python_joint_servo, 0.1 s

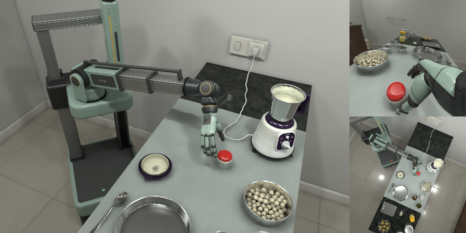R joints -39 101 150 151 -37 -77 96, 734 417 92, 32 29 -90, 67 -74 0, 86, tips 15 -3 125, 21 98 126, 4 98 125, -12 97 122. Torso joints 520. Camera 1446 -62 914, -72 29 -63, 36 93 2
arm.servo_j([-0.678, 1.771, 0.150, 0.151, -0.641, -1.340, 1.680])
arm.gripper.move(0.086)
arm.move_thumb(0.015, -0.003, 0.125)
arm.move_index(0.021, 0.098, 0.126)
arm.move_middle(0.004, 0.098, 0.125)
arm.move_ring(-0.012, 0.097, 0.122)
torso.move(0.520)

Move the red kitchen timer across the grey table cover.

arm.servo_j([-0.679, 1.722, 0.155, 0.156, -0.650, -1.302, 1.713])
arm.gripper.move(0.081)
arm.move_thumb(0.015, 0.002, 0.125)
arm.move_index(0.021, 0.095, 0.126)
arm.move_middle(0.004, 0.097, 0.125)
